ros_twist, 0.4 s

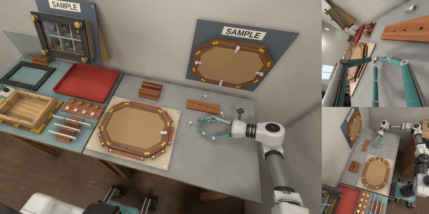R 586 -345 887, 16 89 -43, -8 -42 -90, 27, tips 0 -20 200, 17 10 200, -18 10 199. Base. Camera 186 -238 1583, 53 13 -84, 25 -97 1

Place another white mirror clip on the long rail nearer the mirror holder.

twist: {linear: {x: 0.005, y: 0.015, z: -0.006}, angular: {x: 0.00, y: 0.00, z: 0.15}}
gripper: {position: 0.027}
thumb: {thumb_x: 0.000, thumb_y: 0.000, thumb_z: 0.000}
index: {index_x: 0.000, index_y: 0.000, index_z: 0.000}
middle: {middle_x: 0.000, middle_y: 0.000, middle_z: 0.000}
cmd_vel: {linear: {x: 0.000, y: 0.000}, angular: {z: 0.000}}
